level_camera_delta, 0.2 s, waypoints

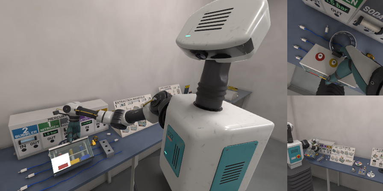R -403 568 656, 29 58 -76, -38 80 47, 96, tips 15 -12 123, 24 106 124, 6 106 125, -10 40 66, -21 39 60. Base. Camera 685, 2 33 95, 100 -7 0

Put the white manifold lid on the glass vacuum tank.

R500500500500500500496t500505501i500492501m500494500l500500500 B500500500
